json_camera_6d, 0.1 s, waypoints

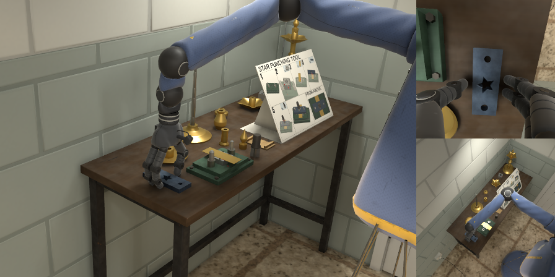R -126 112 1488, -6 91 40, -61 28 -74, 74, tips 0 -49 177, 15 47 178, -15 47 178. Base. Camera 741, 6 -91 -41
{"arm": {"position": [-0.126, 0.112, 1.488], "rotation": [0.787, 0.296, -0.541, -0.613, 0.284, -0.737], "gripper": 0.074, "thumb": [0.000, -0.049, 0.177], "index": [0.015, 0.047, 0.178], "middle": [-0.015, 0.047, 0.178]}, "base": [0.000, 0.000, 0.000]}

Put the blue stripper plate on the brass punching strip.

{"arm": {"position": [-0.126, 0.112, 1.489], "rotation": [0.783, 0.303, -0.543, -0.619, 0.293, -0.729], "gripper": 0.065, "thumb": [0.000, -0.041, 0.177], "index": [0.015, 0.039, 0.178], "middle": [-0.015, 0.039, 0.178]}, "base": [0.000, 0.000, 0.001]}
